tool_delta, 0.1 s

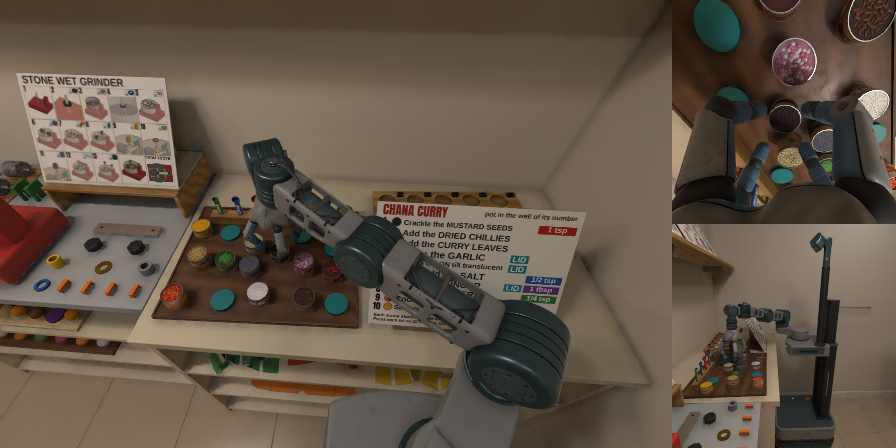R -154 623 505, -4 100 1, -94 -4 -33, 68, tips 0 -43 158, 43 0 158, 0 43 158, -43 0 158. Base. Head 5 48. Camera 1565, 0 74 67, 100 0 0

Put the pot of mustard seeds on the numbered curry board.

R501501522500500500500t500500500i500500500m500500500r500500500 B500500500 E499500
